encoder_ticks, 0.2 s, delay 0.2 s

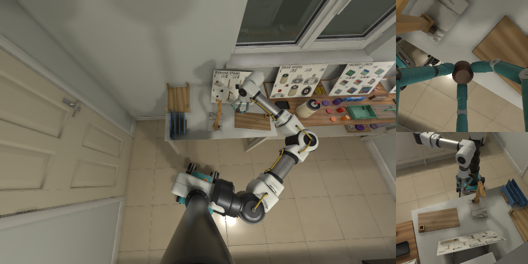R joints 94 31 -83 98 93 -98 132, 604 -94 299, 0 1 -100, 42 -91 -1, 24, tips 0 -18 199, 17 10 199, -15 9 199. Torso joints 392. Base. Camera 46 11 1131, 34 12 -93, 33 -94 0
3114,2405,1106,3160,3110,934,3550,24,0,-18,199,17,10,199,-15,9,199,392,0,0,2048

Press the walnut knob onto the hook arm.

3173,2297,1135,3159,3179,895,3679,9,0,-7,195,0,0,193,3,0,193,392,0,0,2048
